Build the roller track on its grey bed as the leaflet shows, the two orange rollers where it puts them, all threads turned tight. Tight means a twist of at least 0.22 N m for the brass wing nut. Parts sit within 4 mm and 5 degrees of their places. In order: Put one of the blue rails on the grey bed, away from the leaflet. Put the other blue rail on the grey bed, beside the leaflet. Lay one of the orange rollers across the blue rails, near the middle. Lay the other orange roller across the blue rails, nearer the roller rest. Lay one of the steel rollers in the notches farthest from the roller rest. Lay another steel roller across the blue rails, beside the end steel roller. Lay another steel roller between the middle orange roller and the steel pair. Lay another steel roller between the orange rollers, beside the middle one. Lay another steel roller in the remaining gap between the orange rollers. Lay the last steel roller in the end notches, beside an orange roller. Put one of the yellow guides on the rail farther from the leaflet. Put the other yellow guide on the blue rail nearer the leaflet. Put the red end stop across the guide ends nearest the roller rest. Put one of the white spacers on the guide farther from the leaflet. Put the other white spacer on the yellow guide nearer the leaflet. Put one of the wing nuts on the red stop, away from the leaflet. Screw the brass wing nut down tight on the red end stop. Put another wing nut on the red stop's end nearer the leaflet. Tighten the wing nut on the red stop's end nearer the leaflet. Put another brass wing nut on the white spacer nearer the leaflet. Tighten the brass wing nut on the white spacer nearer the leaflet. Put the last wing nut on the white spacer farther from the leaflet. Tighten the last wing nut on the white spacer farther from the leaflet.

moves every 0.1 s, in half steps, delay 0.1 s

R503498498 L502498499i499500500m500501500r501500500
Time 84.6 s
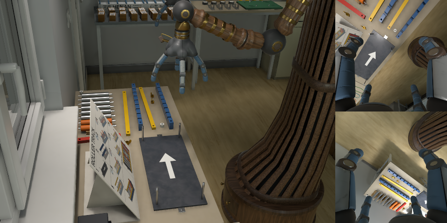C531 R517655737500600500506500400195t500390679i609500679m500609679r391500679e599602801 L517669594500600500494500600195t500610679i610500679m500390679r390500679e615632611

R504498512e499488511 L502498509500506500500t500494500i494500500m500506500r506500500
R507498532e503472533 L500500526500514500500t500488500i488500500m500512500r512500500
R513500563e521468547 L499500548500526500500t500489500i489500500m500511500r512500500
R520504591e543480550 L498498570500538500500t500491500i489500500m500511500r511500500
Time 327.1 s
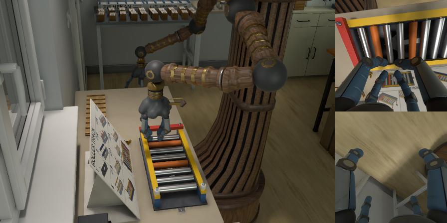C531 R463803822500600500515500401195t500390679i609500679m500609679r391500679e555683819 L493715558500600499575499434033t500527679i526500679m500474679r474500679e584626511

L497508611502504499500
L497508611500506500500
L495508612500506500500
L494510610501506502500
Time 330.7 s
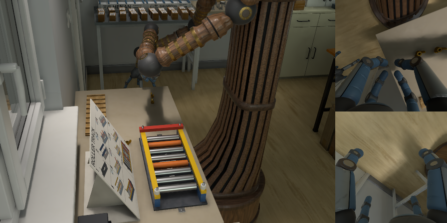C531 R458803816500600500519500402195t500390679i609500679m500609679r391500679e548683817 L483730717500600500561500421033t500527679i526500679m500474679r474500679e490665611

B490501561
B489501567
B489501569
B489501567
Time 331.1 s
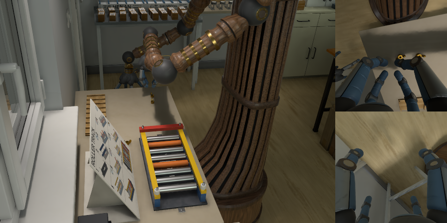C531 R439803790500600500537500407195t500390679i609500679m500609679r391500679e527683806 L483730696500600500575500434033t500527679i526500679m500474679r474500679e511665593

B490500561
B492500550
B495500536
B497500521
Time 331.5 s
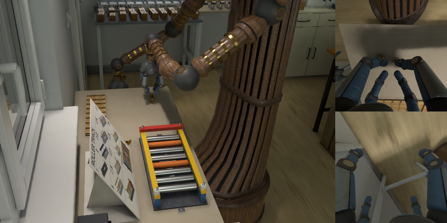C531 R428803765500600500551500414195t500390679i609500679m500609679r391500679e515683798 L486730680500600500584500446033t500527679i526500679m500474679r474500679e527665584

hold
hold
hold
hold
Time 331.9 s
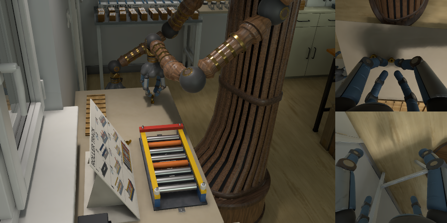C531 R426803760500600500554500416195t500390679i609500679m500609679r391500679e511683795 L487730677500600500586500449033t500527679i526500679m500474679r474500679e531665582

hold
L503514498t500498499i498500499m500502499r502500499
L503530498t500495498i493500497m500507497r506500497
L502536499t500498499i498500499m500502499r501500499
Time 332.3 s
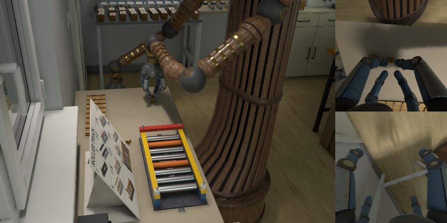C531 R426803760500600500554500416195t500390679i609500679m500609679r391500679e511683795 L487734676500600500586500449029t500525678i524500678m500476678r476500678e532666582

L500534497t500497499i495500498m500505498r504500499
L502530496t500497499i496500498m500504498r504500499
L503524498
L502518499t500503502i504500503m500496503r496500503
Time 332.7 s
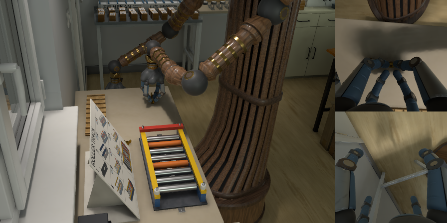C531 R426803760500600500554500416195t500390679i609500679m500609679r391500679e511683795 L487740676500600500586500449021t500521677i520500676m500480676r480500676e534669583

L502516499m500494503r495500503
L502510499
hold
Lr499500500
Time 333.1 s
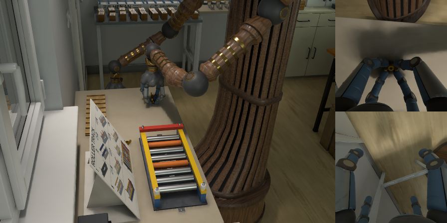C531 R426803760500600500554500416195t500390679i609500679m500609679r391500679e511683795 L487743676500600500586500449030t500525679i524500679m500475679r476500679e535670583

hold
Li501499500
hold
hold
L505500496i501500500
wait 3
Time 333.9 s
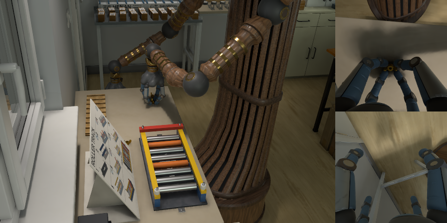C531 R426803760500600500554500416195t500390679i609500679m500609679r391500679e511683795 L487743676500600500586500449030t500525679i525500679m500475679r476500679e535670583

L503498500t500501500i500501500
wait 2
Lt500497500i497500500m500502500r503500500
Lt500495500i495500500m500505500r505500500
Lt500495500i495500500r505500500
Lt500495500i495500500m500505500r505500500
Lt500495500i495500500m500505500r505500500
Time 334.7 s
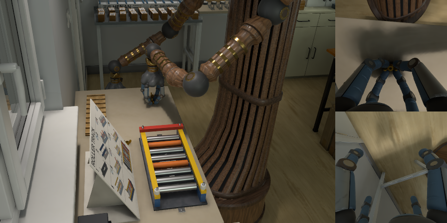C531 R426803760500600500554500416195t500390679i609500679m500609679r391500679e511683795 L487743676500600500586500449021t500520679i520500679m500479679r480500679e535670583

Lt500495500i494500500m500505500r505500500
Lt500495500i494500500m500505500r506500500
Lt500498498i496500497m500504497r505500497
Lt500494496i490500494m500510494r510500494
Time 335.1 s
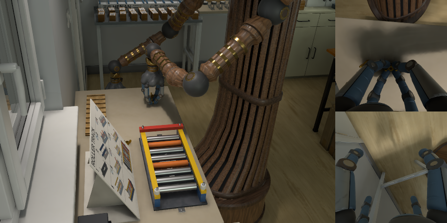C531 R426803760500600500554500416195t500390679i609500679m500609679r391500679e511683795 L487742676500600500586500449015t500516680i517500681m500482680r483500681e535670583

Lt500490493i485500490m500515490r515500490
hold
Lm500514492
hold
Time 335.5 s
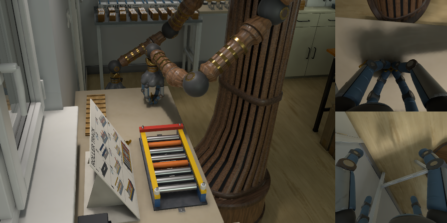C531 R426803760500600500554500416195t500390679i609500679m500609679r391500679e511683795 L487743676500600500586500449012t500515678i516501678m500483678r484501679e535670583

L502496499
L503494498r514499492
L509484485e499490486
L516472468e506486468
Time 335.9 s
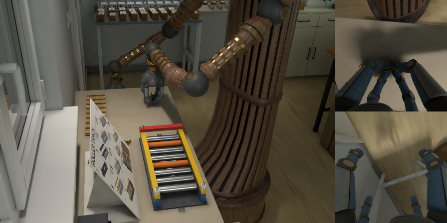C531 R426803760500600500554500416195t500390679i609500679m500609679r391500679e511683795 L487742675500600500586500449012t500515678i516500678m500483678r484501679e535670583

L524462443e521488449
L534460423e536490432
L539458410e544486423
L541460405e550484421
